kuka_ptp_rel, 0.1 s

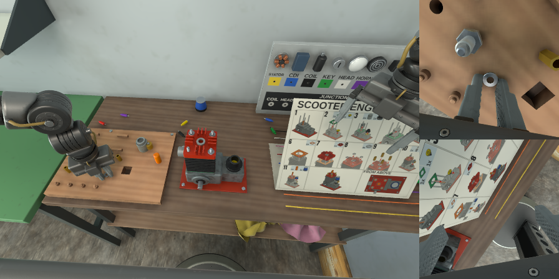R joints 140 46 -131 125 -70 25 -150, 428 -341 266, 0 0 -100, -76 -65 0, 110. L joints 95 54 -123 117 -62 -10 -3, 416 371 12, 0 0 -100, 46 -89 0, 18. Torso joints 743. Base. Camera 125 3 607, 61 3 -79, 5 -100 0

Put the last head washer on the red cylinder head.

R: PTP_REL {A1 0.07, A2 0.11, A3 -0.03, A4 0.07, A5 -0.03, A6 -0.01, A7 -0.04}
L: PTP_REL {A1 1.44, A2 -0.23, A3 0.54, A4 1.38, A5 -1.36, A6 0.87, A7 -0.29}
L: GRIP(13.9)
